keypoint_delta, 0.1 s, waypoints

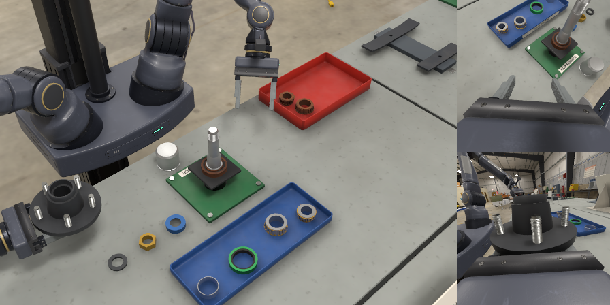R -356 881 708, 86 1 51, 51 1 -86, 77. L 60 863 1043, -7 77 -64, -99 0 11, 76. Base. Camera 994, -1 70 71, 100 1 0

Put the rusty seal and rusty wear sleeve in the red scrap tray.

R501496500504499492494497509 L445495428476499521469499488 B500500500
